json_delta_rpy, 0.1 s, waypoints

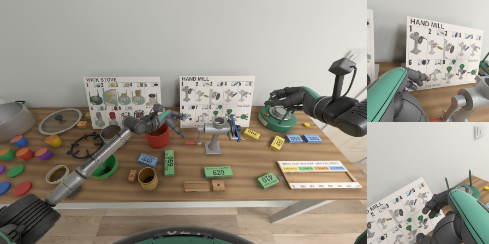R 468 -300 360, 57 59 -57, 71 -70 -1, 36, tips 15 21 124, 24 72 126, 6 72 125, -10 40 66, -21 39 60. L 515 4 183, 0 -77 -64, -100 0 0, 96, tips 13 10 124, 23 -104 125, 4 -101 126, -14 -99 123, -28 -89 109. Base. Head 0 46. Camera 81 0 649, 70 0 -72, 0 -100 0

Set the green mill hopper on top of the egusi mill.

{"right": {"position": {"x": -0.5, "y": 0.3, "z": 0.5}, "rotation": {"roll": 0.3, "pitch": 0.1, "yaw": 0.2}, "thumb": {"thumb_x": 0.2, "thumb_y": 0.2, "thumb_z": 0.0}, "index": {"index_x": 0.0, "index_y": -0.1, "index_z": 0.0}, "middle": {"middle_x": 0.0, "middle_y": 0.7, "middle_z": 0.0}, "ring": {"ring_x": -0.1, "ring_y": 0.0, "ring_z": 0.0}, "little": {"little_x": -0.6, "little_y": 0.1, "little_z": -0.5}}, "left": {"position": {"x": -0.1, "y": -0.1, "z": -0.5}, "thumb": {"thumb_x": 1.2, "thumb_y": 3.8, "thumb_z": -1.8}, "index": {"index_x": -0.4, "index_y": -2.9, "index_z": -1.0}, "middle": {"middle_x": 0.2, "middle_y": -4.8, "middle_z": -1.1}, "ring": {"ring_x": 1.0, "ring_y": -8.0, "ring_z": -2.0}, "little": {"little_x": 1.0, "little_y": -13.0, "little_z": -6.0}}, "base": {"forward": 0.0, "left": -0.2, "turn_left": -0.1}, "head": {"pan": -0.3, "tilt": -0.3}}
